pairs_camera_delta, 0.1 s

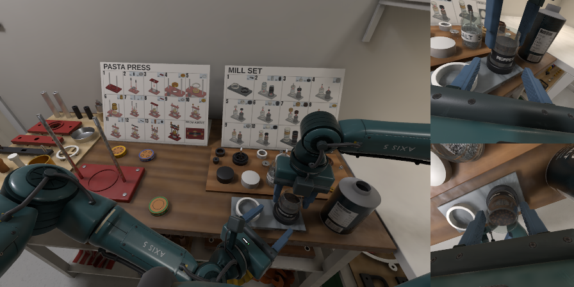R 189 140 477, 1 77 64, 97 16 -20, 60. L 138 187 460, 75 -27 60, 65 48 -59, 72. Base. Camera 493, 0 -77 -64

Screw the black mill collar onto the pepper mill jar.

R: position x=-1 y=-28 z=-22 | L: position x=+0 y=+0 z=+0 | base forward=+0 left=+0 turn_left=+0.0
